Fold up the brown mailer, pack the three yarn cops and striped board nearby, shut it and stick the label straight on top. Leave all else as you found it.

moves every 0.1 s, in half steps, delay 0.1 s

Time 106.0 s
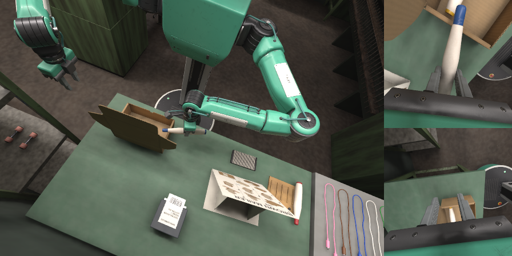C563 R406650359500600500531500595038e374597446 L518686333500600491501509600028e611618315

L369504530498524502500
L372502531498524502500e366508506
L374502533498526502500e372502513
L373500535498528502500e370504523
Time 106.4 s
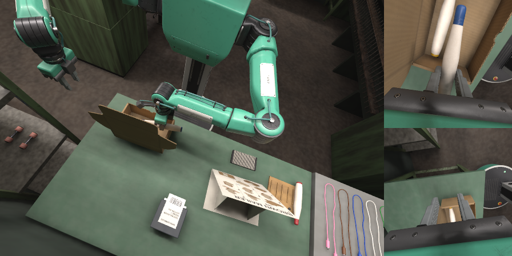C563 R406650359500600500531500595038e374596446 L493688338499600491517509598028e582621313

L402500528498522502500e402504522
L452498515
hold
hold
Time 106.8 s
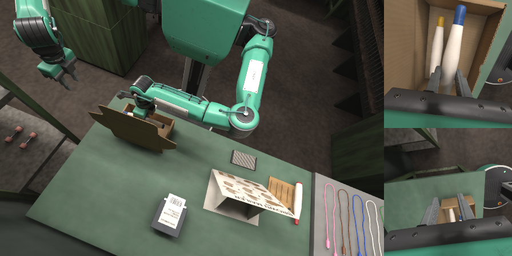C563 R406650359500600500531500595038e374597446 L473688344497599490531510594028e562621316

hold
L502498500
hold
L504500499
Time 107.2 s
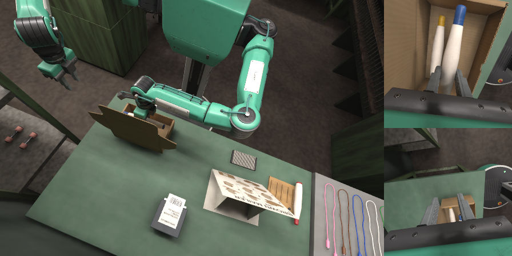C563 R406650359500600500531500595038e374597446 L473688343497599490531510594028e562621316

hold
L504498499
hold
hold
L502530500
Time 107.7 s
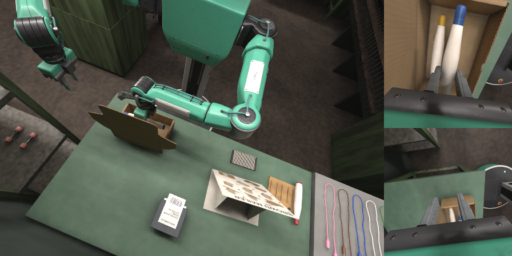C563 R406650359500600500531500595038e374597446 L473688343496599490531510594028e562621316

L502562498
L502576498
L501572496
L502562498
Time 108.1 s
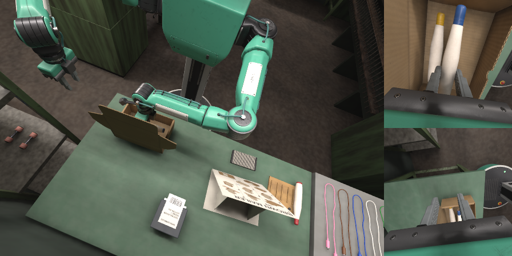C563 R406650359500600500531500595038e374597446 L473699342497599490531510594028e562628317

L502552500
L502544500
L502536500e493514506
L502520500e493506504
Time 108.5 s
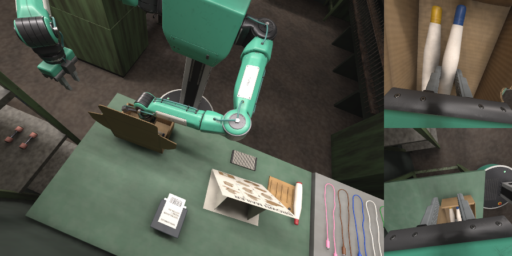C563 R406650359500600500531500595038e374597446 L473711342497599490531510594028e562635319

hold
hold
hold
hold
hold
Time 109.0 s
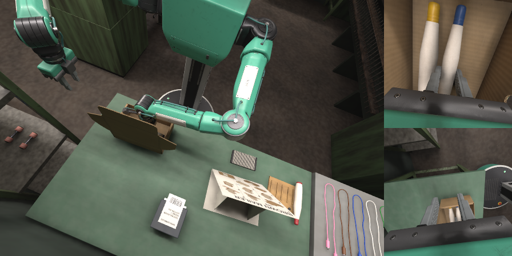C563 R406650359500600500531500595038e374597446 L473714342497599490531511594028e561635319

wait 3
L502498502500500500511
hold
hold
L502498502
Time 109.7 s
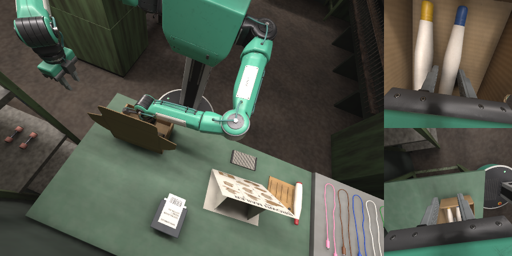C563 R406650359500600500531500595038e374597446 L473714342497599490531510594039e561635319

L502488502
L503472503
L505446503
L503418505
